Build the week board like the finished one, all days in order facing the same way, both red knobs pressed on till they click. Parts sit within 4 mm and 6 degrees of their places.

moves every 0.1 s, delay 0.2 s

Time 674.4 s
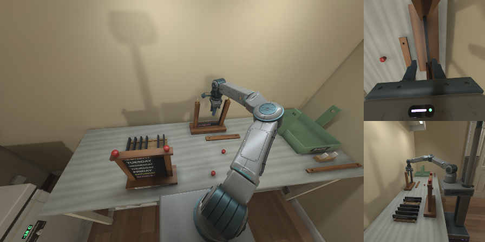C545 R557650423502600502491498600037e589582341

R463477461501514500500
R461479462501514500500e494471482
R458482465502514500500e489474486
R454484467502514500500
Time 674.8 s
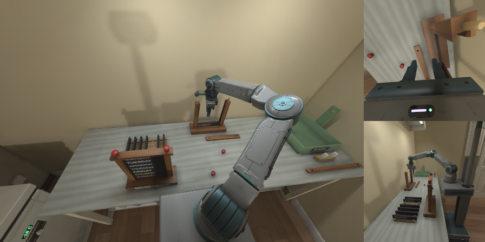C545 R544639407503600503508496600037e589568331

R451487470502514501500
R449490472502514501500
R448494476502514501500
R446497479502514501500
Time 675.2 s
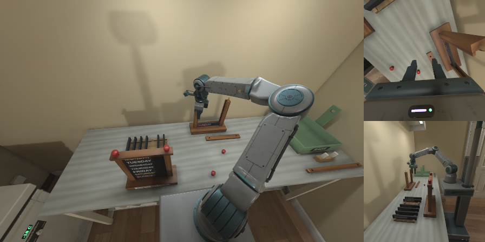C545 R526632393504600506528493596037e583556327

R445501482503514502500e468488509
R444504484503514502500e466492511
R444507487503515502500e463495514
R443510489503515503500
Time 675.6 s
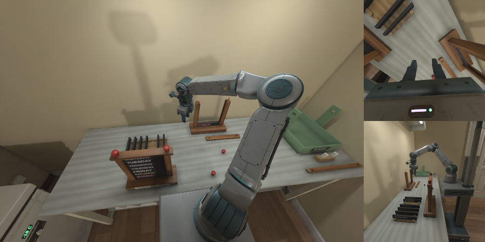C545 R505631383504600509546490588037e571549328

R443513491502515503500
R444515492502515503500
R444517494503515503500
R444519495503515504500
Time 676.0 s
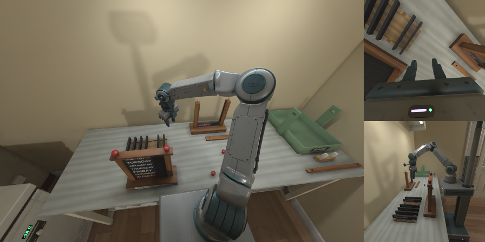C545 R482635378503599512564489576037e554548334

R446521495503515504500
R446522496502515504500
R446523497502516504500e455520514
R446524497503516504500e455522512
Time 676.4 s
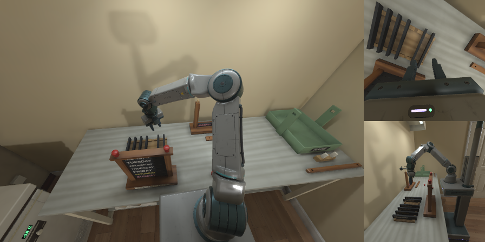C545 R459643375501599515579490560037e535552340

R448526497503516504500
R449527497502516505500
R450529497502516505500
R452530498502515504500
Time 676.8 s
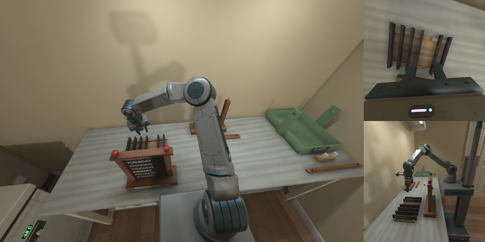C545 R437653374500598518591493541037e516561344

R460529498501513503500
R470526498501510503500
R484519499501507502500
R493511500
